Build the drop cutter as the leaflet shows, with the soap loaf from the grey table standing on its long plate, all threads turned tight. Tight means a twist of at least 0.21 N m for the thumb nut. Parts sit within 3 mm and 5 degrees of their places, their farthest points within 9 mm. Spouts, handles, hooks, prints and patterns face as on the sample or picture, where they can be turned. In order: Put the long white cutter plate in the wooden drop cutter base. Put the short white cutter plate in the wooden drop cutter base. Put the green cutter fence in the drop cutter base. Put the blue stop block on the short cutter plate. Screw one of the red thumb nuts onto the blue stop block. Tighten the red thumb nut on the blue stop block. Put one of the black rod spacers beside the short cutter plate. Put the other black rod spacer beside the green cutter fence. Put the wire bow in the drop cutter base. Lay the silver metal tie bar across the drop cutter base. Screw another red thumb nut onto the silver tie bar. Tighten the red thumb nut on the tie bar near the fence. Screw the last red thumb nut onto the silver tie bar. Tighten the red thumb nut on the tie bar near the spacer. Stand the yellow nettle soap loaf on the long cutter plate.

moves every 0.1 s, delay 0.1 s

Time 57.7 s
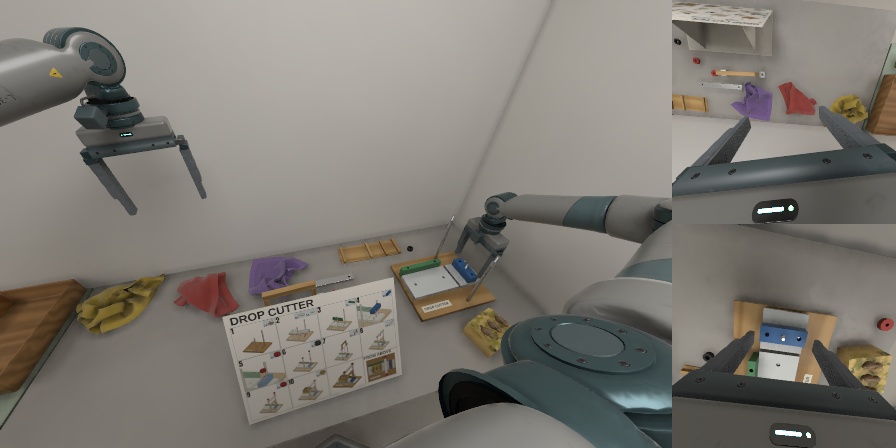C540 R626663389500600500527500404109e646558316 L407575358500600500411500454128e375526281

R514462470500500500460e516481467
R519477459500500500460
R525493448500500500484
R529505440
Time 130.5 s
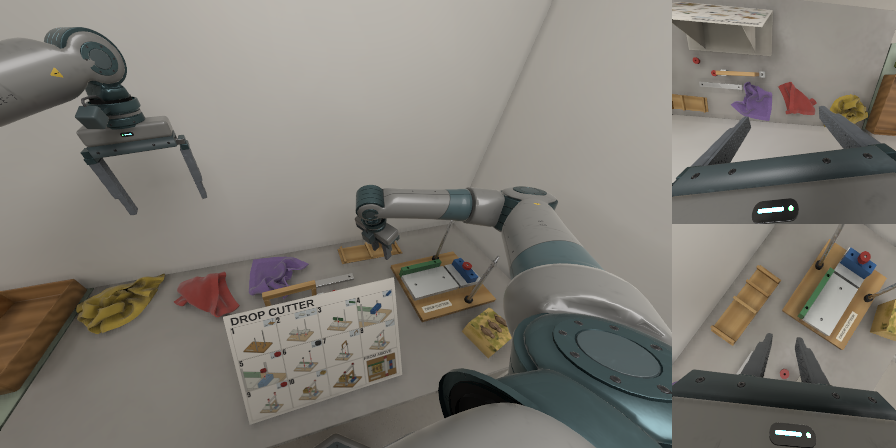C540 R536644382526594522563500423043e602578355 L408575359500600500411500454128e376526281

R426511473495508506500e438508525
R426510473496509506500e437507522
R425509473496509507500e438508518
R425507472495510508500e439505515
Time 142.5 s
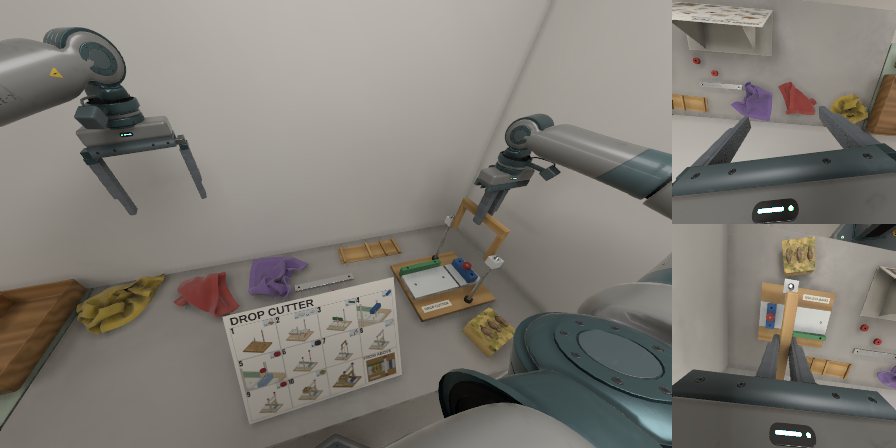C540 R613614386500600500403500474017e649550309 L407575359500600500411500454128e375526281

R500548498
R499549498
R499550498
R499550498
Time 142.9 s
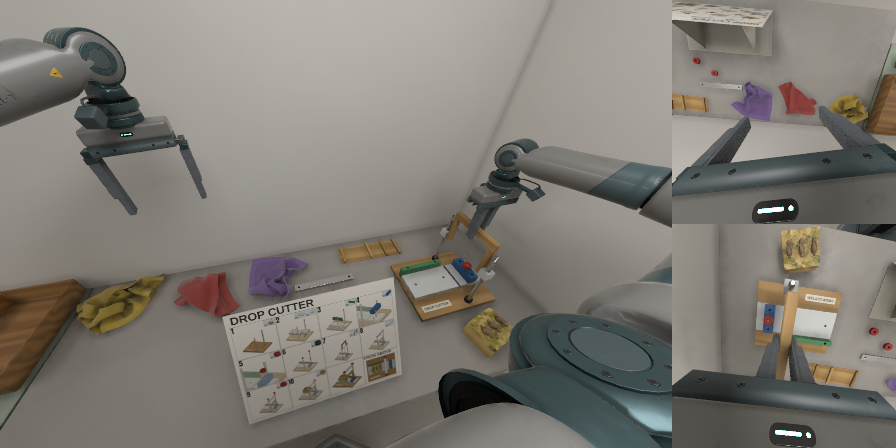C540 R614629386500600500403500474017e649551309 L407575359500600500411500454128e375526281

R500550499
R500549499
R500547499
R500543498
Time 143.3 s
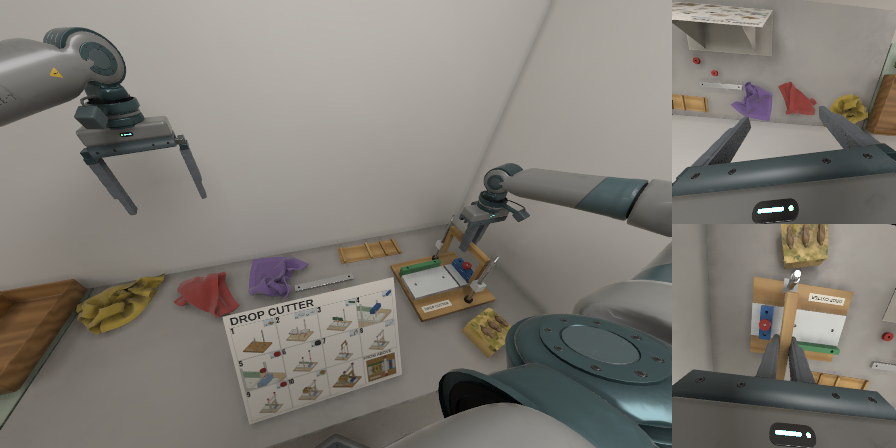C540 R614645386500600500403500474017e648553312 L407575359500600500411500454128e375526281

R500534498
R500524498
R499514498
hold
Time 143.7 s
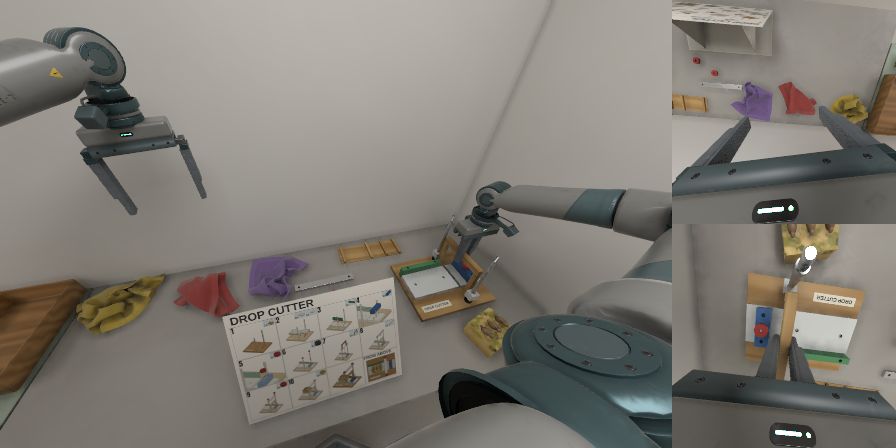C540 R614656386500600500403500474017e647555314 L407575359500600500411500454128e375526281

hold
R500499498
hold
hold
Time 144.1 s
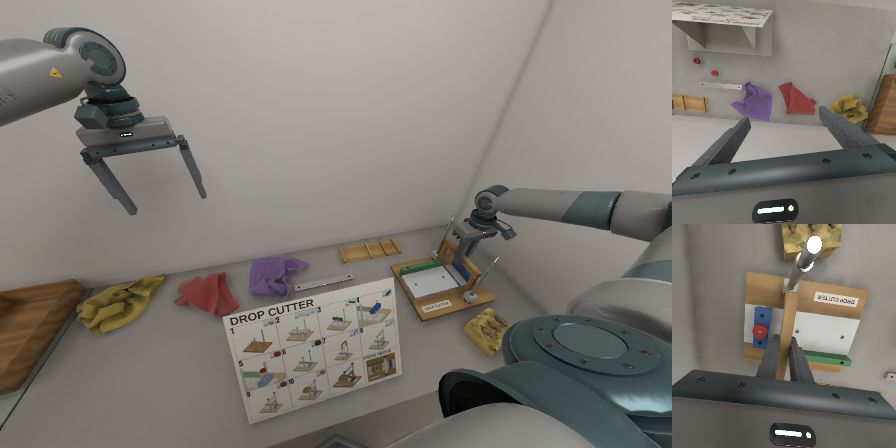C540 R613657386500600501403500474017e647556314 L407575359500600500411500454128e375526281

hold
R500498499499500500512
hold
hold
hold
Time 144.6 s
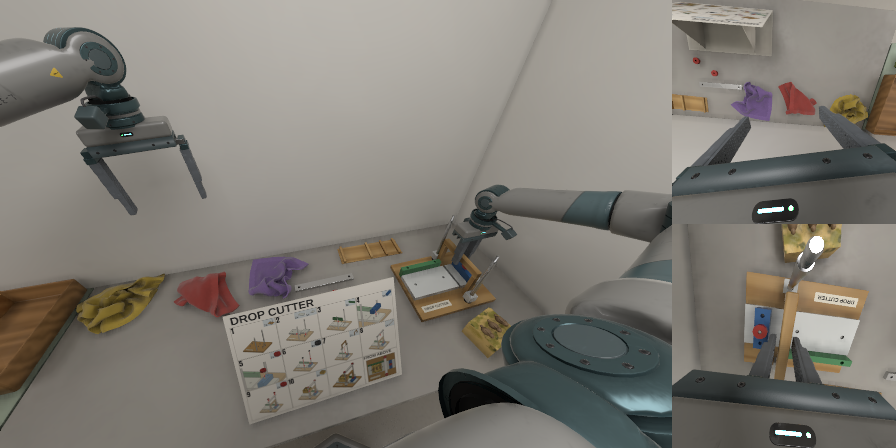C540 R614657386500600500403500474029e646556315 L407575359500600500411500454128e375526281

hold
hold
R499486498
R499474498
R497465498501499500500
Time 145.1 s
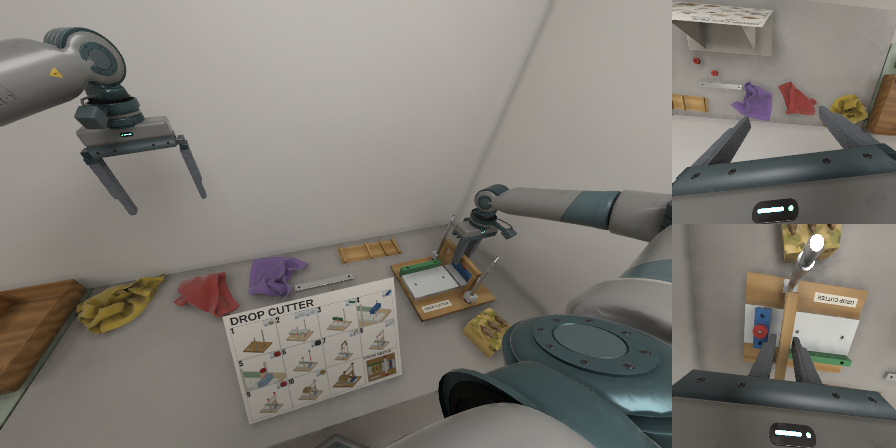C540 R613656386500600500403500474029e647555314 L407575359500600500411500454128e375526281

R493465498501497500500
R479468498500493500500
R464472498500487500500
R448477498500482500500
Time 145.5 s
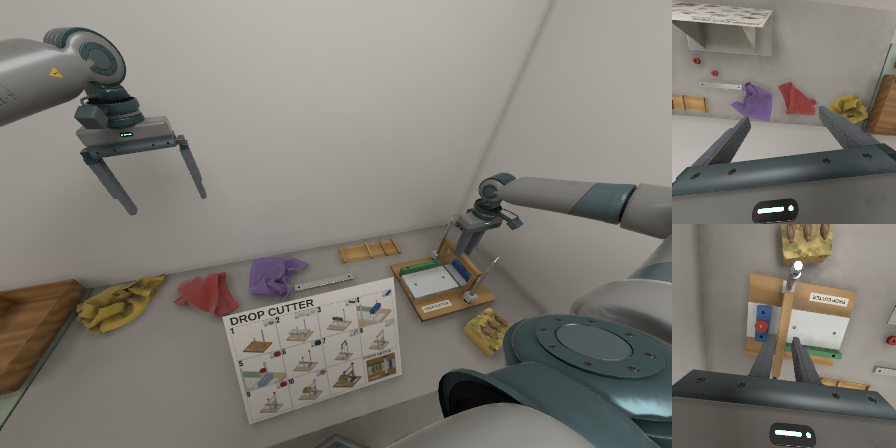C540 R612647386500600500404500472029e648553313 L407575359500600500411500454128e375526281

R438482498500478500523
R432488498500475500500
R430495497500474500500e478519535
R429501497500474500500e474519538
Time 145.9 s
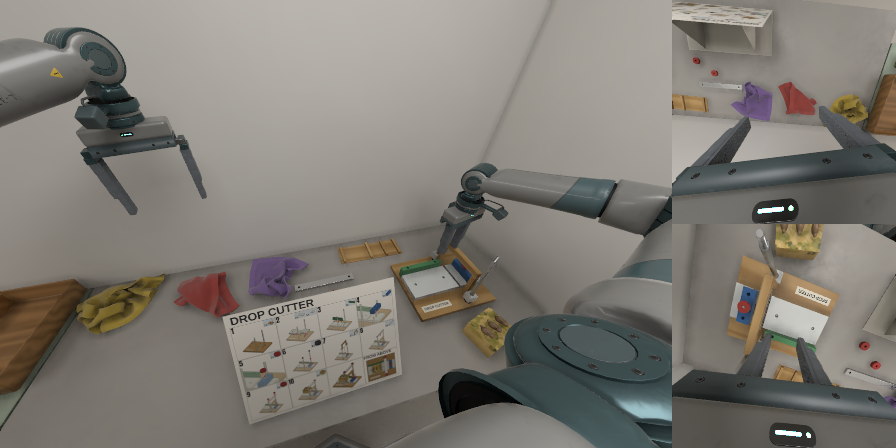C540 R595641386500600500412500452052e644557318 L407575359500600500411500454128e375526281

R429507497500474500500
R430512497500475500500
R429516497500475500500
R430520497500475500500
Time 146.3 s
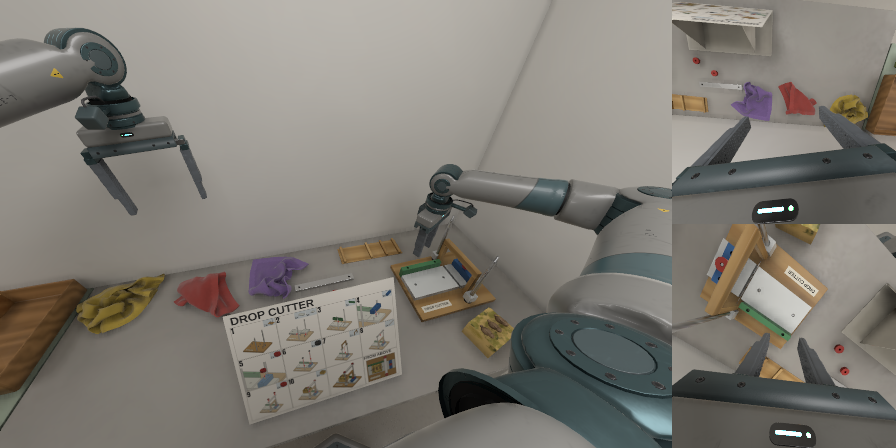C540 R573643385500600500429500430052e636563329 L407575359500600500411500454128e375526281

R430523497500474500500
R430524497500474500500
R430524497500475500500e451523537
R430524497501475500500e448523535
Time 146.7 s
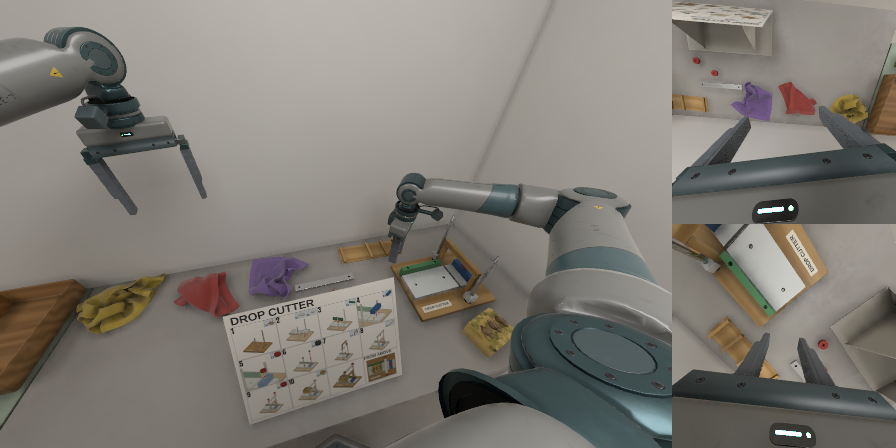C540 R551650385500600500451500413052e624570341 L407575359500600500411500454128e376526281

R430523498501475500500
R430523497501474500500
R430523497500474501500
R431522497500474501500
